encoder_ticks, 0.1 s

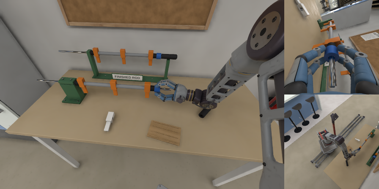R joints -16 53 108 97 84 -146, 760 393 135, -14 99 -6, 24 9 97, 29, tips 19 -23 146, 18 22 146, -18 22 146, -18 -23 146. Torso joints 386. Base. Head 30 44. Camera 292 231 561, 63 35 -69, 49 -87 0
1865,2648,3277,3148,3007,384,29,19,-23,146,18,22,146,-18,22,146,-18,-23,146,386,0,0,2048,2384,2548

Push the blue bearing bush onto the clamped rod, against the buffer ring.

1865,2648,3277,3148,3007,384,36,19,-26,146,18,26,146,-18,26,146,-18,-25,146,386,0,0,2048,2383,2548
